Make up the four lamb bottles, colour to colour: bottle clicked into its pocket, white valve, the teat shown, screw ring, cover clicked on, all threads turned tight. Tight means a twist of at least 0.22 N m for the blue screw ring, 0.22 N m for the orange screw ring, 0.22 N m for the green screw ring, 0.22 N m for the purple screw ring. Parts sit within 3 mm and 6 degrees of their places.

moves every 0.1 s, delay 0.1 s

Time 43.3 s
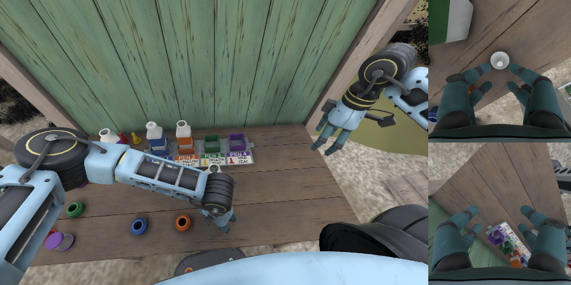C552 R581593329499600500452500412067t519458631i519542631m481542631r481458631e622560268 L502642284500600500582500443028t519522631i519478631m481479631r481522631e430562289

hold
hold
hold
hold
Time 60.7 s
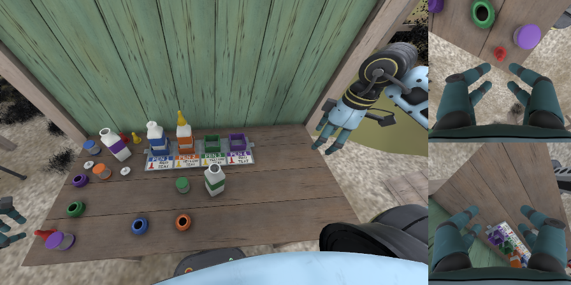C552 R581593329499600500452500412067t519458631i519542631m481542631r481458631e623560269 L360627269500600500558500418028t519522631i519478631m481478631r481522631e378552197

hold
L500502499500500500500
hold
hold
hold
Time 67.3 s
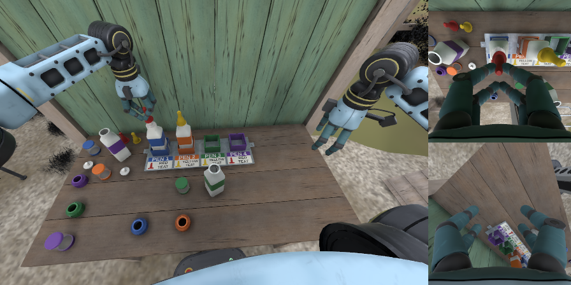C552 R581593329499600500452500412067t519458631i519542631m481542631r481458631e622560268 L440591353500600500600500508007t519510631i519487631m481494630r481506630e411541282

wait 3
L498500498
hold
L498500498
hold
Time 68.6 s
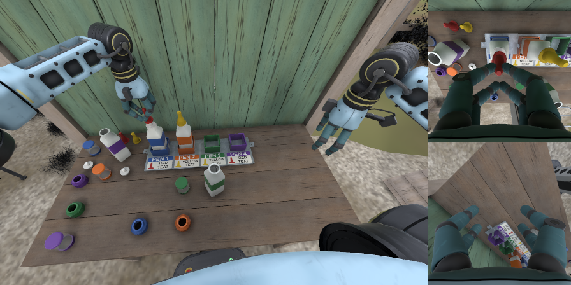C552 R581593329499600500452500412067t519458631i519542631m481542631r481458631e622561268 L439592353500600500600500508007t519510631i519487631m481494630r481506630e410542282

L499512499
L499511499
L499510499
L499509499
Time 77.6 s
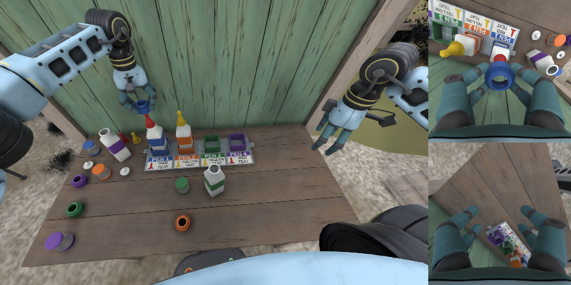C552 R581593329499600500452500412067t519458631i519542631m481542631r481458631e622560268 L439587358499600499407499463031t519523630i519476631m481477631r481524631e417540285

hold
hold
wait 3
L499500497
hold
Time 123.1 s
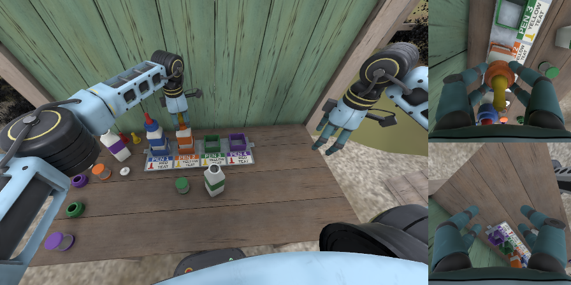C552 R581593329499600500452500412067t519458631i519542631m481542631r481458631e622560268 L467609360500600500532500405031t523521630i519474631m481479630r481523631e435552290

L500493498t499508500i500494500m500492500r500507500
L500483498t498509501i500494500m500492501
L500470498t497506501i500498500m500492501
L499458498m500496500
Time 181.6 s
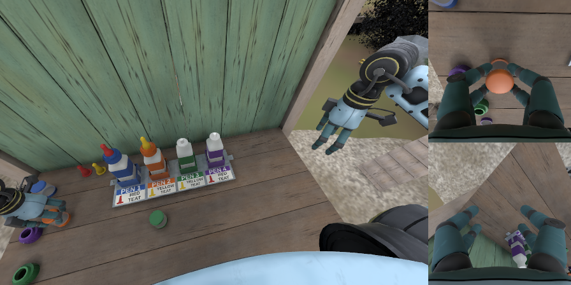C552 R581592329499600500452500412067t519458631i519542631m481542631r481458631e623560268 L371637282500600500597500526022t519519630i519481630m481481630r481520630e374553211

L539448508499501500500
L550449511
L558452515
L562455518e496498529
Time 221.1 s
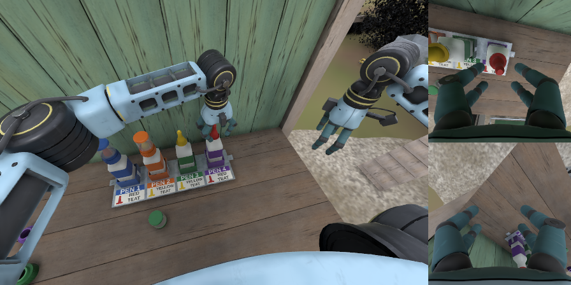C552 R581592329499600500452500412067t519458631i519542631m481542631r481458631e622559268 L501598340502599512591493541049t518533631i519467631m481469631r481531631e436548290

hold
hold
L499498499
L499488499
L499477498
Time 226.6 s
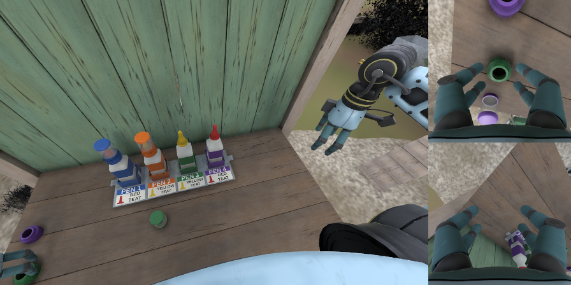C552 R581593329499600500452500412067t519458631i519542631m481542631r481458631e623559269 L365643247500600500582500557051t518534631i519466631m481466631r481534631e384546186

L501512499
hold
L500502499
hold
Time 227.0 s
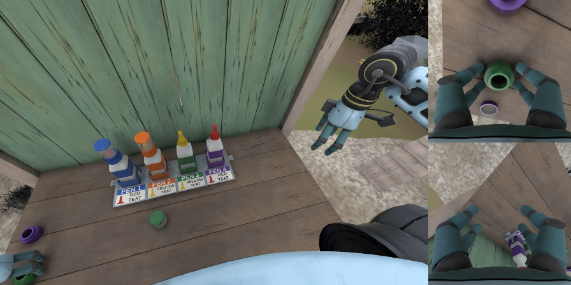C552 R581593329499600500452500412067t519458631i519542631m481542631r481458631e623559268 L365648247500600500582500557051t518534631i519466631m481466631r481534631e383547188

hold
hold
Lt500488500i500512500m500512500r500488500
hold
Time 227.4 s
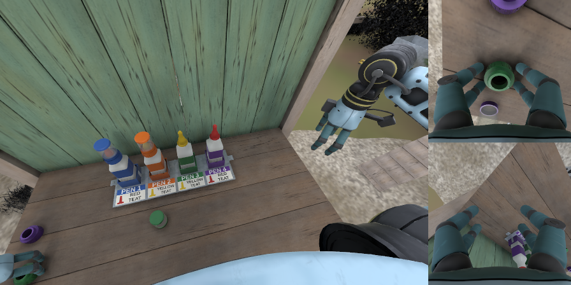C552 R581593329499600500452500412067t519458631i519542631m481542631r481458631e623559269 L365649247500600500582500557051t518533631i519467631m481467631r481533631e383547188

Lt500492500i500508500m500508500r500492500
Lt500497499i500505499m500505499r500495499
Lt500494498i500509498m500510497r500492498
Lt500492497i500512496m500514496r500488496
L502494500r500489497e502502497
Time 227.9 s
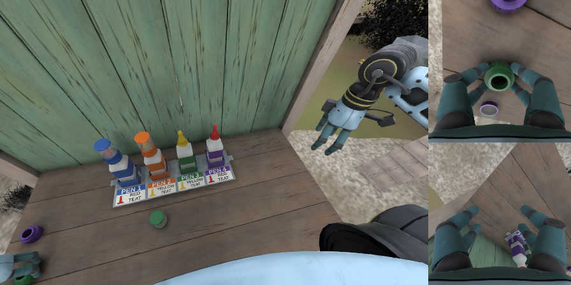C552 R581593329499600500452500412067t519458631i519542631m481542631r481458631e623559269 L365649247500600500582500557032t519524631i519476631m481475631r481524631e383547188

L504485502500499500500e505501491
L511476509500497500500i500510497
L522471518500494500500
L534470528500488500500
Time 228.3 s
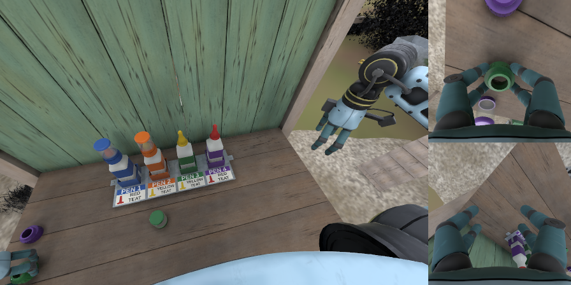C552 R581593329499600500452500412067t519458631i519542631m481542631r481458631e623559269 L367643248500600500581500558031t519524630i519477630m481475631r481523630e384547186

L545470536500480499500
L551470541500472499500
L554470544500467499500
L555469544500463500500
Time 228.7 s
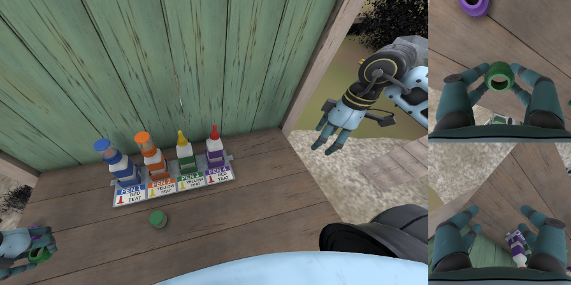C552 R581593329499600500452500412067t519458631i519542631m481542631r481458631e623559269 L382633261500600500565500576031t519524630i519477630m481475631r481523630e382547189

L556469544500462500500
L556469543500461500500
L557469543500461499500
L558469541500460499500
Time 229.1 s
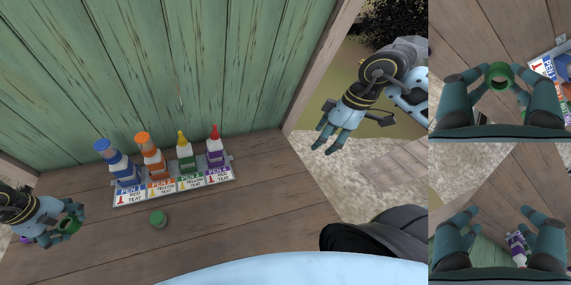C552 R581593329500600500452500412067t519458631i519542631m481542631r481458631e623559268 L400623276499600500527500596031t519524630i519477630m481475631r481523630e376551204

L558469540501460499500
L559469537501461500500e501500571
L561468534500461499500
L562467531500461500500
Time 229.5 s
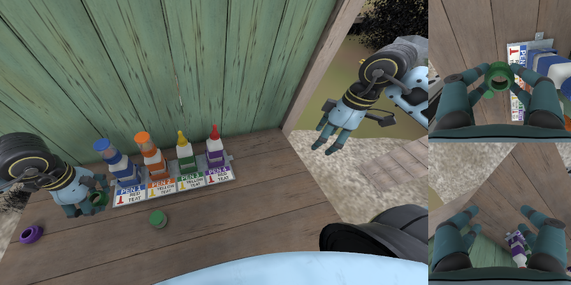C552 R581593329500600500452500412067t519458631i519542631m481542631r481458631e623559268 L420612290500600500481500598031t519524630i519477630m481475631r481523630e374553226

L564467527500461499500
L566467523500461499500
L567467520501461499500
L566467521501461499500e539483560
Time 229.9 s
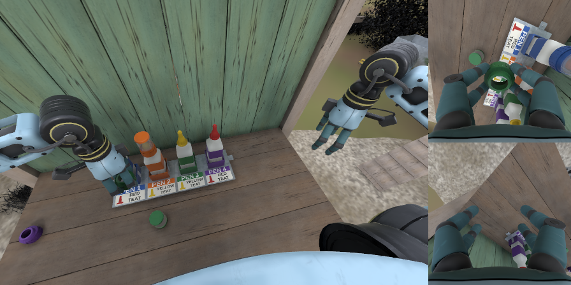C552 R581593329500600500452500412067t519458631i519542631m481542631r481458631e622559268 L441601300500600500440500580031t519524630i519477630m481475631r481523630e379550250

L563468525500461499500e545481556
L556471535500462499500e547481549
L546474546500463499500
L535478555501467499500
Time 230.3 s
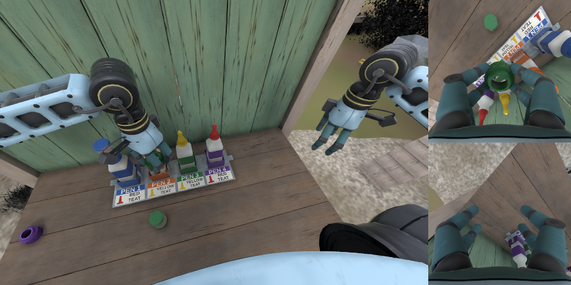C552 R581593329499600500452500412067t519458631i519542631m481542631r481458631e622559268 L461590310499600499411500546031t519524630i519477630m481475631r481523630e393544270

L525483559501473499500
L516489555501480499500
L509495547502487500500
L505502536502493500500
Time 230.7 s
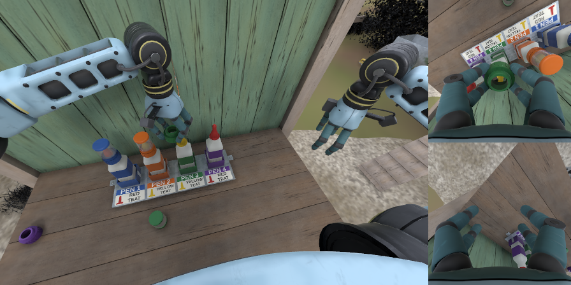C552 R581593329499600500452500412067t519458631i519542631m481542631r481458631e622559268 L470585329500600498402500518031t519524630i519477630m481475631r481523630e409540281

L502508523502496500500
L499510512
L498508505
hold
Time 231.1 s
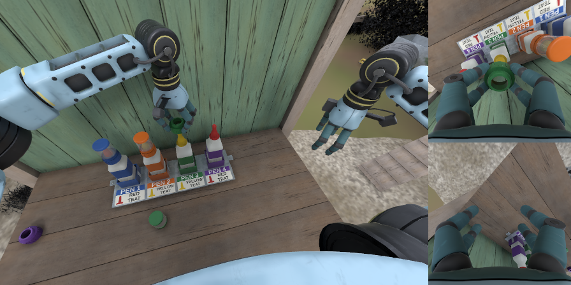C552 R581593329499600500452500412067t519458631i519542631m481542631r481458631e622560268 L471587337500600499401500513031t519524630i519477630m481475631r481523630e416540285

L498501500
hold
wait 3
L498499498
hold
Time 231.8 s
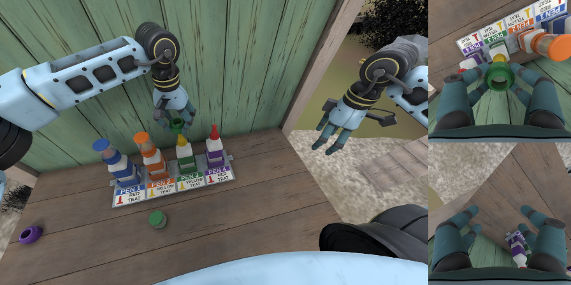C552 R581593329499600500452500412067t519458631i519542631m481542631r481458631e622560268 L471588337500600500401500513031t519524630i519477630m481475631r481523630e416541285

hold
hold
L499505498
L498512498
L498521498
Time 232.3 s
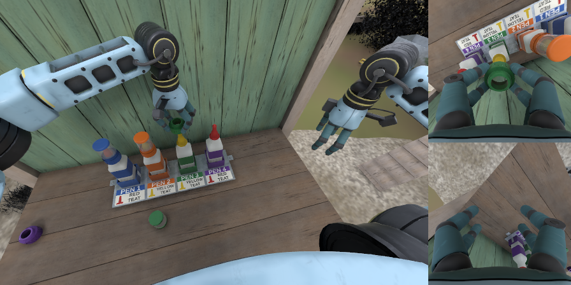C552 R581593329499600500452500412067t519458631i519542631m481542631r481458631e622560268 L471588337500600500401500513031t519524630i519477630m481475631r481523630e415541285

L499526499
L500531499
L500533499
L500530498
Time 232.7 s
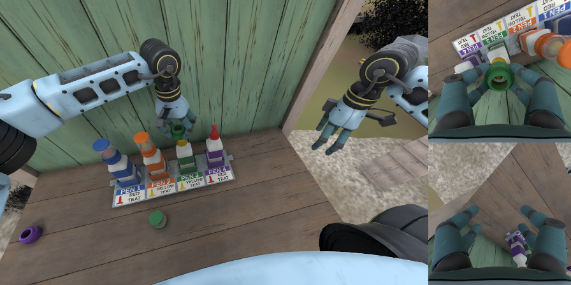C552 R581593329499600500452500412067t519458631i519542631m481542631r481458631e622560268 L471596337500600500401500513031t519524630i519477630m481475631r481523630e415545285

L499526498
L499520498t499494499i501510497m501513496r501490497
L499515499500504499500
L499509499500524499500
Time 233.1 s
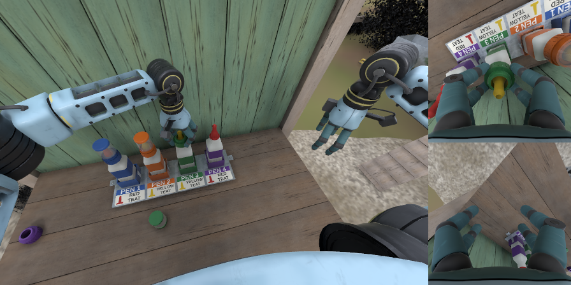C552 R581593329499600500452500412067t519458631i519542631m481542631r481458631e622560268 L471606337500600500401500513031t519524630i519477630m481475631r481523630e414549285

L499504499500546500500
L498501499501563500500
L498501499501570500500
L498501499500572500500
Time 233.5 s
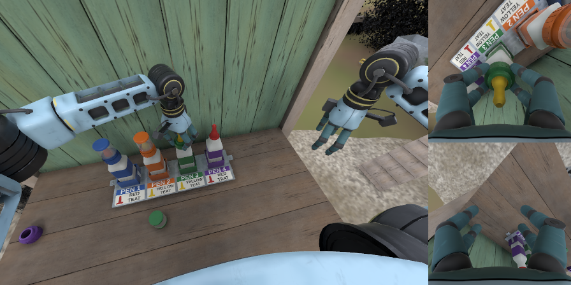C552 R581593329499600500452500412067t519458631i519542631m481542631r481458631e622560268 L471608337500600500415500552031t518524631i519477630m481476631r481523630e414550285

L498501499500573500500
L498501499500573500500
L498501499500573500500
L498501499501573500500
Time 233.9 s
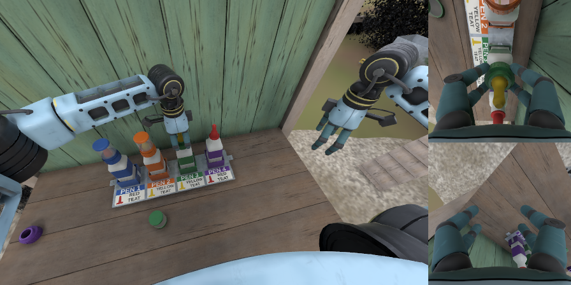C552 R581593329499600500452500412067t519458631i519542631m481542631r481458631e622559268 L471608337500600500493500600031t518524631i519477630m481476630r481523630e414551285

L499501499501573500500
L499501499501573500500
L498501499500573500500
L498501499500573500500
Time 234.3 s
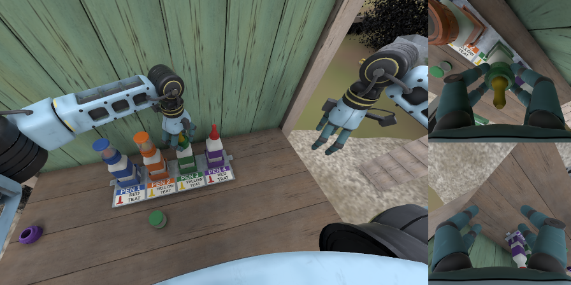C552 R581593329499600500452500412067t519458631i519542631m481542631r481458631e622559268 L471608337500600500562500578031t518524631i519477630m481476630r481524630e414551285

L499501499500573500500i501509498m501512497r501489497
L499501499500572500500
L499501499501573500500
L498501499501573500500
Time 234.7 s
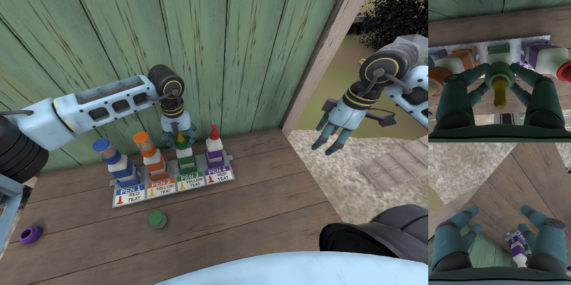C552 R581593329499600500452500412067t519458631i519542631m481542631r481458631e622559268 L471608337500600500600500505031t518524631i519477630m481476630r481524630e414551285

L498501498501573500500
L498501499500573500500
L498501499500573500500
L498501499500573500500
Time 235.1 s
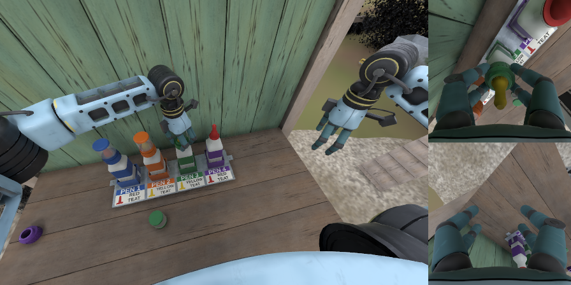C552 R581593329499600500452500412067t519458631i519542631m481542631r481458631e622559268 L471608337500600500570500428031t518524631i519477630m481476630r481524630e414551285

L498501498500569500500
L498501498500549500500
L498500499500527500500
hold
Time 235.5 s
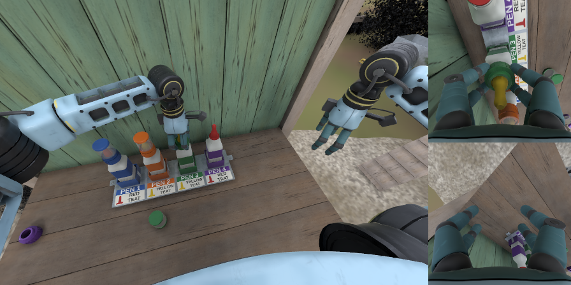C552 R581593329499600500452500412067t519458631i519542631m481542631r481458631e622559268 L471608337501600500499500400031t518524631i519477630m481476630r481523630e414551285

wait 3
Lt500497499i500505499m500506498r500495499
Lt500499500i500499500m500499500r500499500
L498499499t500502500i500498500m500498500r500502500
L498499499500495500500t500504500i500496500m500496500r500504500
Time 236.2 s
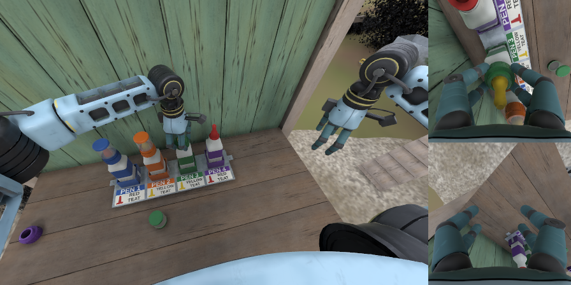C552 R581593329499600500452500412067t519458631i519542631m481542631r481458631e622559268 L471608337501600500490500401033t519525631i519476630m481474630r481524630e414551285

L498499499500476500500t500505500i500496500m500496500r500505500
L499499499500453500500m500497500
L500499498500437500500i500498500r500502500
L500499498500430500500i500498500r500501500
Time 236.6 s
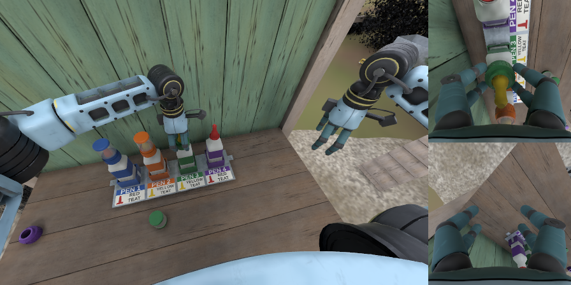C552 R581593329499600500452500412067t519458631i519542631m481542631r481458631e622559268 L471608337500600500522499403042t519530631i519472631m481471630r481529630e414551285

L500500498500428500500t500501500m500499500r500502500e501496501
L499500499500427500500i500498500
L499499499500427500500m500499501r500502501
L499499499500427500500
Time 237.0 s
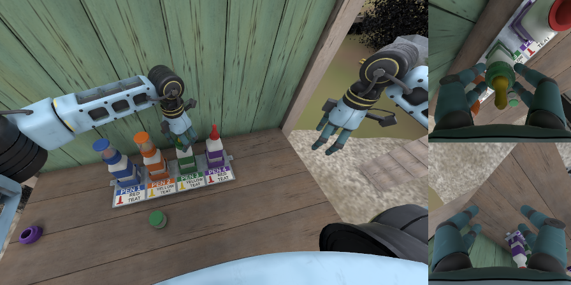C552 R581593329499600500452500412067t519458631i519542631m481542631r481458631e622560268 L471608337501600500587499451044t519530631i519470630m481470630r481530630e414551285

L499499498500428500500
L499500498500428500500
L499500499500427500500
L499500499500427500500
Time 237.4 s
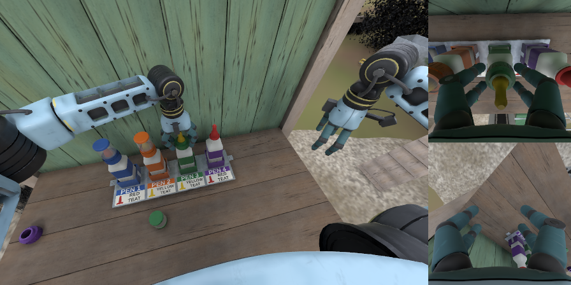C552 R581593329499600500452500412067t519458631i519542631m481542631r481458631e622560268 L471608337501600500594499533045t519531631i519469630m481469631r481531631e414550285

L500499499499427500500
L500499498499427500500
L500499498500427500500
L499500499500427500500
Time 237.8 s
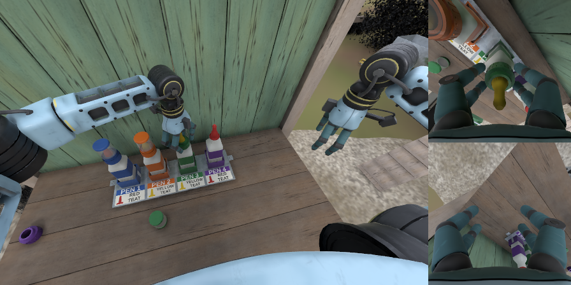C552 R581593329499600500452500412067t519458631i519542631m481542631r481458631e622560268 L471608337501600500537500593045t519531631i519469630m481469631r481531631e414551285

L499500499500428500500
L499500499499428500500
L499499499499427500500
L499499499500427500500
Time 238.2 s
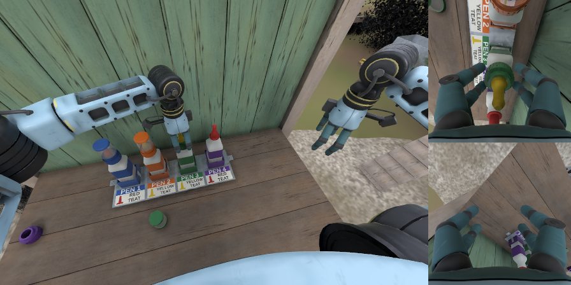C552 R581593329499600500452500412067t519458631i519542631m481542631r481458631e622560268 L471608337500600500456500590045t519531631i519469630m481469631r481531631e414551285

L499499498500427500500
L499500498500431500500
L499500498500451500500
L499500499500473500500
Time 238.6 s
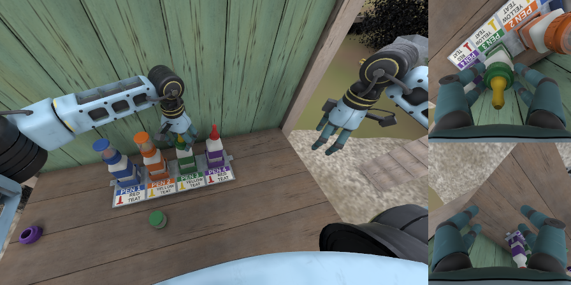C552 R581593329499600500452500412067t519458631i519542631m481542631r481458631e622560268 L471608337500600500404500528045t519531631i519469630m481469631r481531631e414551285

L500499499
hold
hold
hold
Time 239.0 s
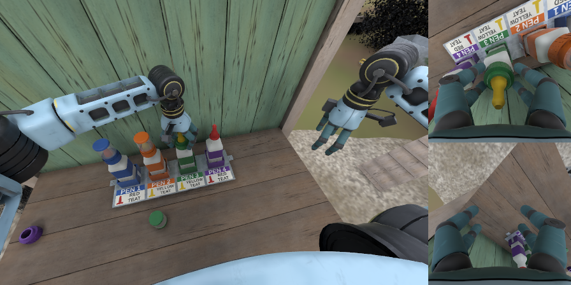C552 R581593329499600500452500412067t519458631i519542631m481542631r481458631e622560268 L471608337500600500401500514045t519531631i519469630m481469631r481531631e414551285

L499500499t500490501i500510501m500505500r500489500
L499501499
Lt500495500i500504500m500506500r500494500
Li500499500m500506500
Lt500495498i500506498m500505498r500495498
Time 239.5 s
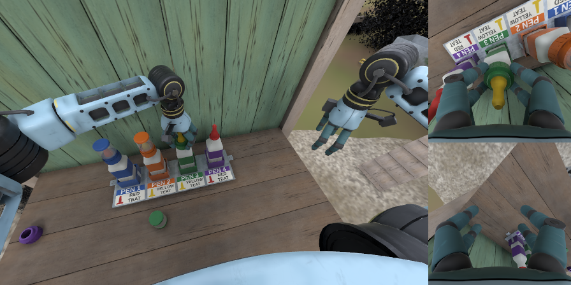C552 R581593329499600500452500412067t519458631i519542631m481542631r481458631e622560268 L471609337500600500401500514034t519524632i519474631m481473632r481524632e414551285

L499500499500504500500t500491498i500512497m500509497r500489497
L499500499500524500500i500512497m500509497
L499500499500546500500m500509498
L499500498500563500500m500510498
L499500498500570500500i500513497m500511497r500490497
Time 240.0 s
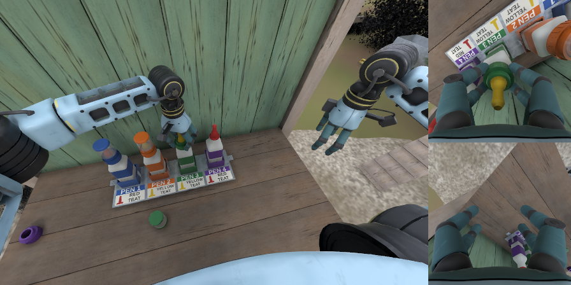C552 R581593329499600500452500412067t519458631i519542631m481542631r481458631e622560268 L471609337500600500407500536031t519522631i519475631m481474631r481522631e414551285

L499500498501572500500t499492498i500514497m500513497r500488497
L499500498501573500500t499491497i500515496m500514496r500487496
L499500498500573500500
L499500498500573500500
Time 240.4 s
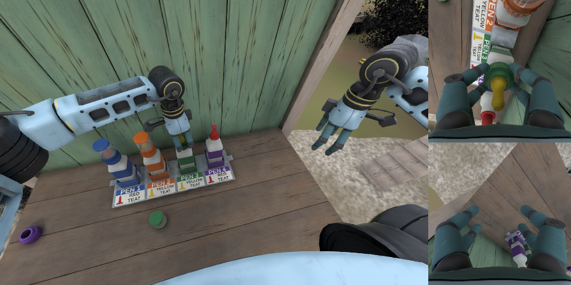C552 R581593329499600500452500412067t519458631i519542631m481542631r481458631e622560268 L471609337500600500463500593030t519523631i519476631m481474631r481522631e414551285

L499500498500573500500m500513497
L499500498500573500500
L498500498500573500500
L498500498500573500500
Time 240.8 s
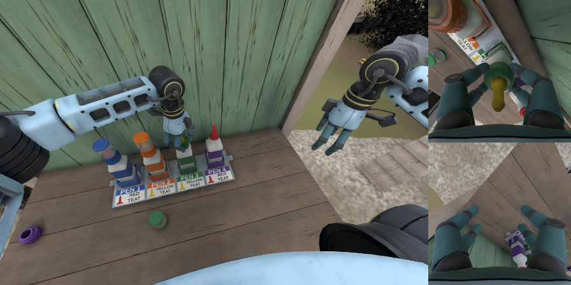C552 R581593329499600500452500412067t519458631i519542631m481542631r481458631e622560268 L471609337500600500545500589030t519523631i519476631m481475631r481522631e414551285

L498500498501573499500
L498500498501573499500
L498500498500573500500
L498500498500573500500
